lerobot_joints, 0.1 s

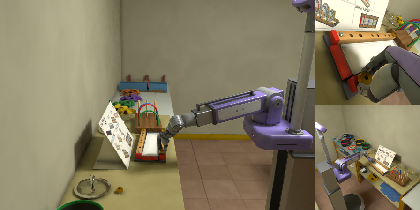R joints -15 79 69 -37 -72 84, 643 51 904, 0 1 -100, 51 -86 -1, 23, tips 16 28 122, 23 66 123, 6 66 123, -8 29 64, -17 31 56. Torso joints 707. Base. Camera 713 1623 1659, -2 -96 -29, -100 2 2
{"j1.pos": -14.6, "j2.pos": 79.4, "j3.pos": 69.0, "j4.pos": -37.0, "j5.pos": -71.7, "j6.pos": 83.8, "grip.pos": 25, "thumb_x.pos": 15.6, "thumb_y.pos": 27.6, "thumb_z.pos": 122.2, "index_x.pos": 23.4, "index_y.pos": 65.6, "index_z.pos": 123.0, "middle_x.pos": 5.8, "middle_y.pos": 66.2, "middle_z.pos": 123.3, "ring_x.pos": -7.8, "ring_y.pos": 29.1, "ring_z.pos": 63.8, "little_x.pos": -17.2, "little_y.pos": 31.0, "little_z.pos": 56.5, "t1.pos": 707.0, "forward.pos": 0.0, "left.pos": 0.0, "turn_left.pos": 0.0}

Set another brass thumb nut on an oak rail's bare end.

{"j1.pos": -15.4, "j2.pos": 80.4, "j3.pos": 125.6, "j4.pos": -35.4, "j5.pos": -90.9, "j6.pos": 107.5, "grip.pos": 9, "thumb_x.pos": 15.0, "thumb_y.pos": 39.3, "thumb_z.pos": 118.9, "index_x.pos": 22.7, "index_y.pos": 60.2, "index_z.pos": 121.7, "middle_x.pos": 5.5, "middle_y.pos": 57.9, "middle_z.pos": 120.5, "ring_x.pos": -8.2, "ring_y.pos": 28.9, "ring_z.pos": 63.0, "little_x.pos": -16.6, "little_y.pos": 31.0, "little_z.pos": 57.3, "t1.pos": 707.0, "forward.pos": 0.2, "left.pos": 0.1, "turn_left.pos": 0.0}
